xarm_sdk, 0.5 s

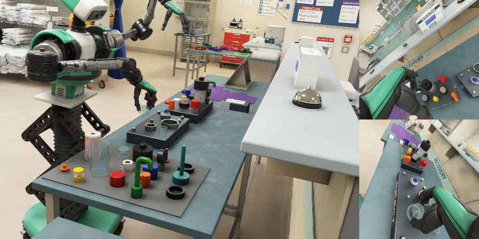R 402 -119 138, 0 0 -100, 61 79 0, 35, tips 15 21 124, 24 72 125, 6 72 125, -10 43 56, -22 42 51. L 426 252 447, 0 1 -100, -100 0 0, 96, tips 15 12 123, 21 -106 124, 4 -106 125, -13 -107 122, -28 -104 102. Base. Camera 819 -1459 575, -18 93 -33, 97 21 8
right.set_servo_cartesian([401.6, -119.1, 137.6, -179.9, 0.1, 142.6])
right.set_gripper_position(314)
right.move_thumb(15.0, 21.5, 124.0)
right.move_index(24.0, 71.8, 125.3)
right.move_middle(6.1, 72.1, 125.2)
right.move_ring(-10.0, 42.7, 56.0)
right.move_little(-21.8, 41.5, 50.9)
left.set_servo_cartesian([425.8, 251.9, 447.1, -179.9, 0.3, -89.9])
left.set_gripper_position(850)
left.move_thumb(15.1, 12.0, 123.1)
left.move_index(21.1, -105.7, 124.2)
left.move_middle(4.0, -106.2, 125.3)
left.move_ring(-12.5, -106.9, 121.5)
left.move_little(-28.1, -104.4, 102.2)
base.move(0.0, 0.0, 0.0)

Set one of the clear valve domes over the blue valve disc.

right.set_servo_cartesian([447.9, -7.1, 134.8, -180.2, 0.2, 142.6])
right.set_gripper_position(186)
right.move_thumb(16.0, 31.7, 122.1)
right.move_index(23.4, 66.7, 124.4)
right.move_middle(6.0, 66.5, 123.7)
right.move_ring(-10.0, 43.3, 55.7)
right.move_little(-21.4, 41.5, 50.8)
left.set_servo_cartesian([426.3, 252.3, 446.8, -180.0, 0.3, -89.9])
base.move(0.0, -0.1, 0.0)
